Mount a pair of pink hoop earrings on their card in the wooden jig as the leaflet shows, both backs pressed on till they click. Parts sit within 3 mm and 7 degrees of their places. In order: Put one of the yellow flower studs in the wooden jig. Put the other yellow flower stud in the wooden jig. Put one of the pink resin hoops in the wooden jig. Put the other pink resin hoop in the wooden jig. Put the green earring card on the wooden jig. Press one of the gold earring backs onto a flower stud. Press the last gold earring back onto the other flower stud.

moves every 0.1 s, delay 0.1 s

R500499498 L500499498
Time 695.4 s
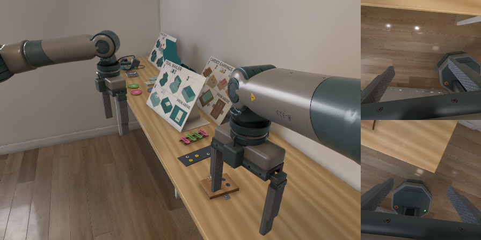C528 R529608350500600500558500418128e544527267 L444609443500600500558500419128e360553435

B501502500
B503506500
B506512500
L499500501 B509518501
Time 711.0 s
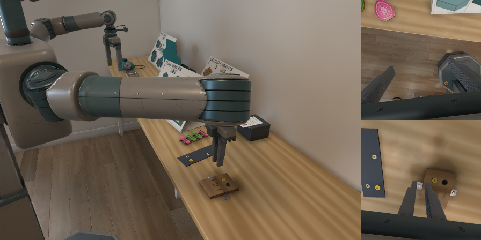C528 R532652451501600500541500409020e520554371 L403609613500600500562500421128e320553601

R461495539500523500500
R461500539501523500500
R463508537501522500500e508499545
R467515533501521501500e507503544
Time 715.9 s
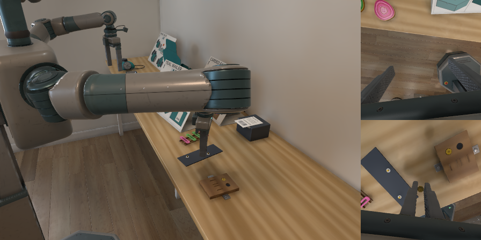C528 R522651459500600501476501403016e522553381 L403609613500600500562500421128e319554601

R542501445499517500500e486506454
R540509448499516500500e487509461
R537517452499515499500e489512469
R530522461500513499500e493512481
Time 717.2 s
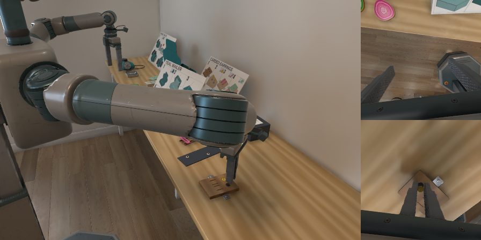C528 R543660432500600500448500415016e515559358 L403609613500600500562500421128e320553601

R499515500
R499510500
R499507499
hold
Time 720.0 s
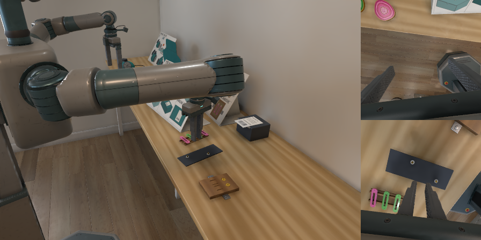C528 R513651491500600499427500432021e525554409 L403609613500600500562500421128e320553601

R469505559501507500500e489505566
R472510552500507500500
R478515540501506500500
R486515525501504500500
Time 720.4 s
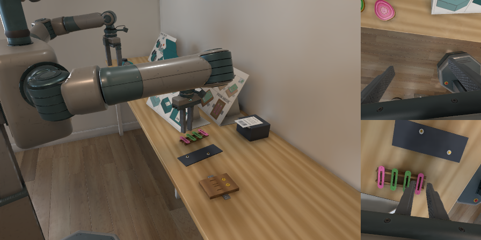C528 R503653510500600499422499438027e522555430 L403609613500600500562500421128e319553601

R493510512
R498503504501501500500
R499500500
hold
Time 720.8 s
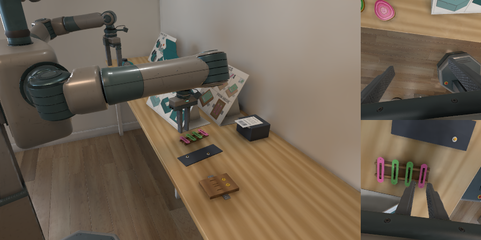C528 R501656514500600500420500440027e520558437 L403609613500600500562500421128e320553601

hold
R499507499
R499515498
R498520497
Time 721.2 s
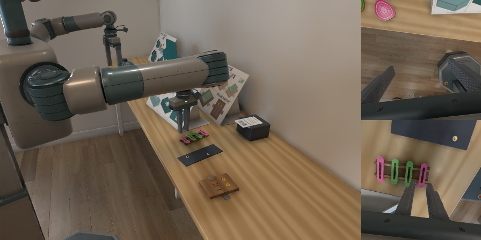C528 R500657515500600500420500440027e520558437 L403609613500600500562500421128e319553601

R498520497
R499517498
R499514499
R500510499
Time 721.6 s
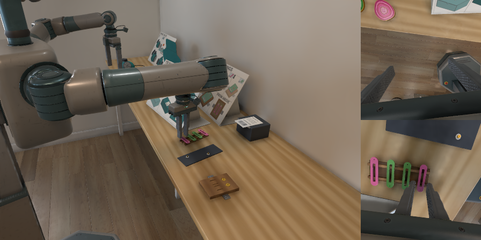C528 R500664514500600500420499440027e520563438 L403609613500600500562500421128e319553601

R500506499
hold
hold
hold
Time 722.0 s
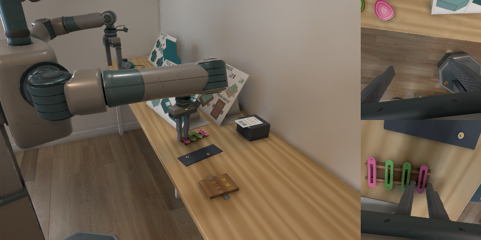C528 R500666514500600500420500440027e520564438 L403609613500600500562500421128e319553601

R500500498500500499486
hold
hold
hold
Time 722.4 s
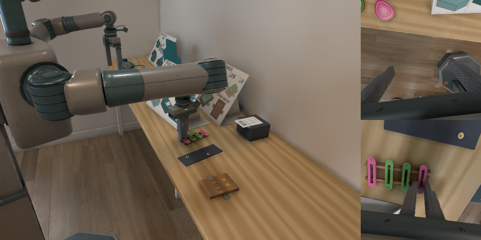C528 R500666514500600500420500440017e520564438 L403609613500600500562500421128e319553601

R500499499500500500494
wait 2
R499497499
R499495498501501500500
R499488498
R500482498
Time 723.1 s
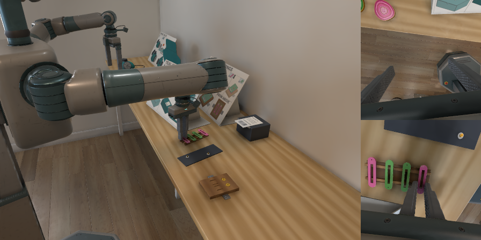C528 R500666514500600500420500440017e520564438 L403609613500600500562500421128e320553601

R500479499
R499480499
R499486499
hold
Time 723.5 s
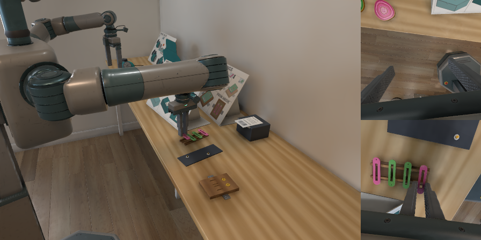C528 R500660514500600501419501441017e520561437 L403609613500600500562500421128e319553601

hold
hold
hold
R504489488500509500500
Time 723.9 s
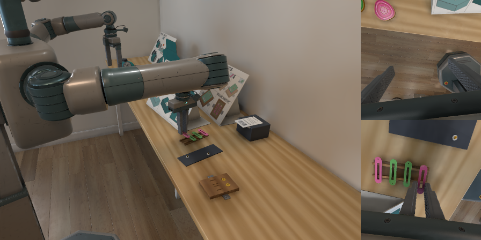C528 R500658514500600500419500441017e520560437 L403609613500600500562500421128e319553601

R509480476500519500500
R517476459500531501500e509483461
R522480446500539501500e510484449
R526487437500543501500e510489438
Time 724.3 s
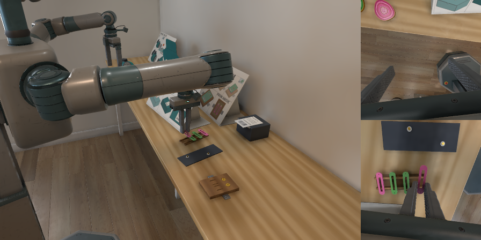C528 R504653506500600500408500460017e522556430 L403609613500600500562500421128e319553601

R527494433500544501500e507494437
R527498432499544500500
R527499433499545500500
R527499432499545500500
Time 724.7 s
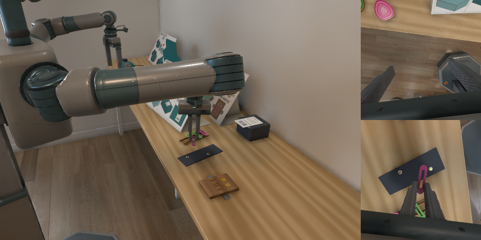C528 R513651485500600501400500509017e525553409 L403609613500600500562500421128e319554601

R527500432500545500500
R528500431500544500500e491503434
R528501432499544500500e488502436
R527507435499544500500
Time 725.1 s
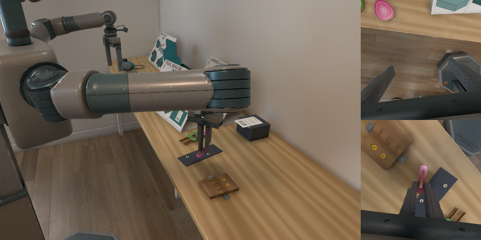C528 R522651464500600501418499557017e523554385 L403609613500600500562500421128e319554601

R524516440499543500500
R519521452499537500500
R514522464500529500500
R508516478500518500500
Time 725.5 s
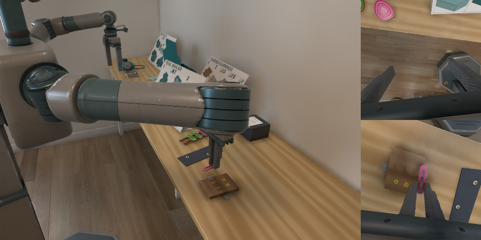C528 R530656445500600500452500588017e519557367 L403609613500600500562500421128e320554601

hold
hold
hold
hold
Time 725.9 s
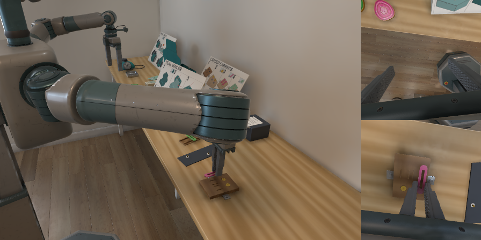C528 R532659441500600500462499593017e518559363 L403609613500600500562500421128e320554601

hold
hold
R499499500
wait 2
R503502498
R507506495
R510508494500501500500
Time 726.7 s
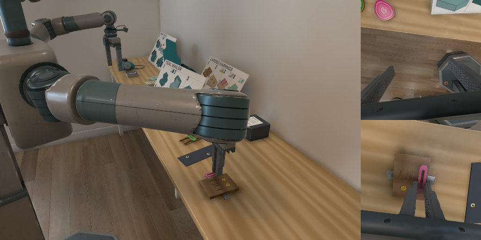C528 R532659441500600500462500593017e518560363 L403609613500600500562500421128e320554601

R510508493
R507505495500501499500
hold
hold
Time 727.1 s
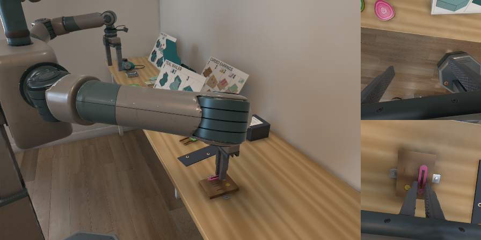C528 R535662440500600500463500593017e518561363 L403609613500600500562500421128e320554601

hold
hold
R500500500
R500501500
R500502500
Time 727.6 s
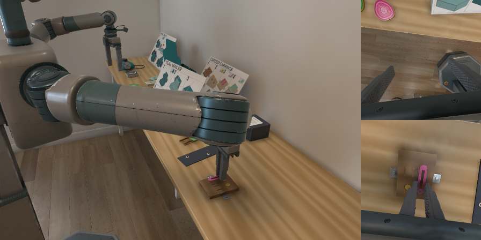C528 R535662440500600500463500593017e517561363 L403609613500600500562500421128e320554601

R499503499
R499504499
R499504499
R499506499
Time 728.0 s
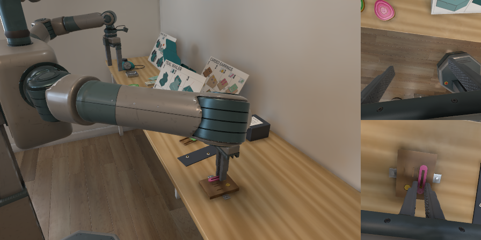C528 R535663440500600500463500593017e518561363 L403609613500600500562500421128e320554601

R500499499
hold
hold
R499500499
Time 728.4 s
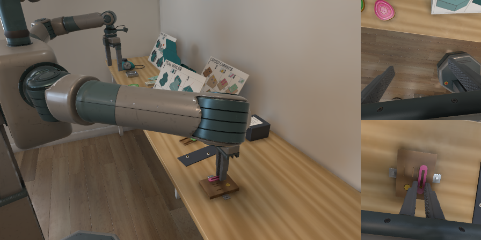C528 R535663440500600500463500593017e518561363 L403609613500600500562500421128e320554601

hold
hold
hold
hold
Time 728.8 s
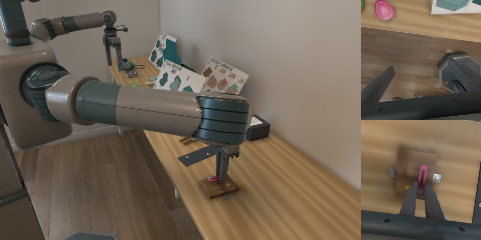C528 R535663440500600500463500593017e518561363 L403609613500600500562500421128e320554601

R500498499
R499497499
hold
hold
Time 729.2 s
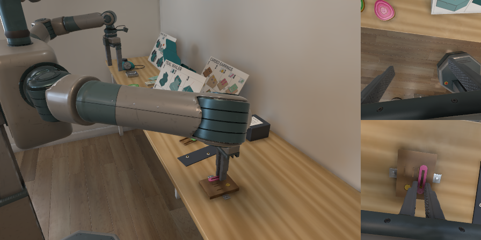C528 R535663440500600500463500593017e518561363 L403609613500600500562500421128e320554601

hold
hold
R500498499
R500498498
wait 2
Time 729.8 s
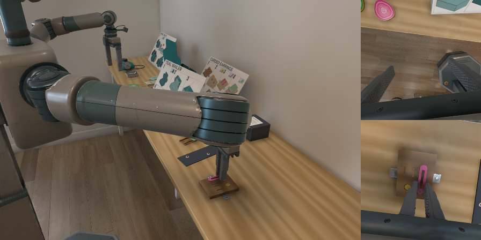C528 R535662440500600500463500593017e517561363 L403609613500600500562500421128e320554601

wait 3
R499501500
R499502500
R499503499
R500504499
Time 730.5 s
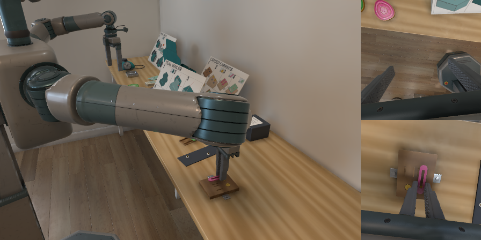C528 R535662440500600500463500593017e518561363 L403609613500600500562500421128e320554601

R500504499
R500504499
R499504499
R499505499
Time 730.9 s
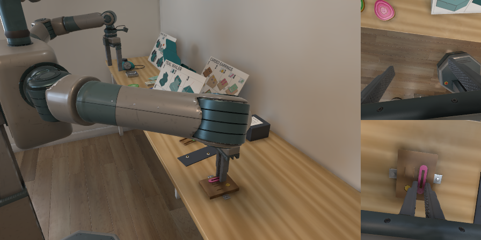C528 R536664439500600500463500593017e518562363 L403609613500600500562500421128e320554601

R499505500
hold
hold
hold
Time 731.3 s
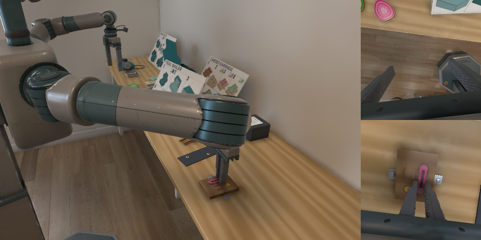C528 R535666439500600500463500593017e518563364 L403609613500600500562500421128e320554601

R499500499500500500510
R499500499500500500505
R499497499
R499487502500498500500
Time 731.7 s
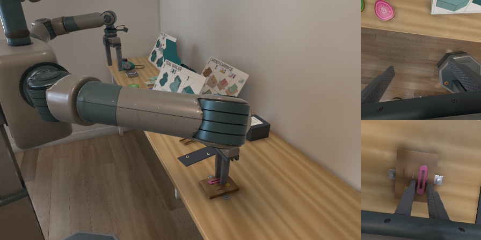C528 R535666439500600500463500593022e518563364 L403609613500600500562500421128e320554601

R499475506500494500500
R498465520500484499500
R497462535501473499500e509482528
R495467552501464499500
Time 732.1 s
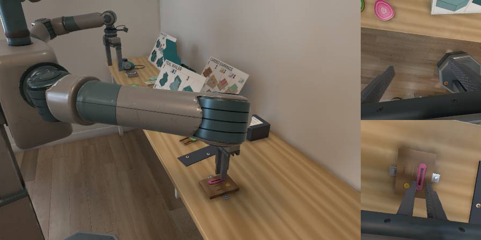C528 R535660441500600500457500590022e518561364 L403609613500600500562500421128e320554601

R494476562501459499500
R493487569501458500500
R493494571502457500500
R493498572502458500500e510498567
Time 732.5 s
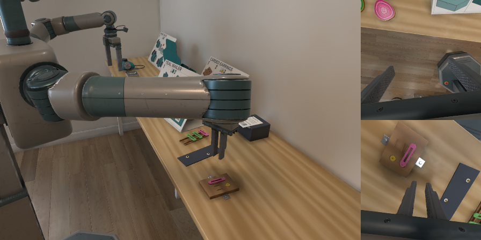C528 R534651460501600501424500564022e522556379 L403609613500600500562500421128e320553601

R493499572503458499500
R493499572502458499500
R493499573502458499500
R494499573502457500500
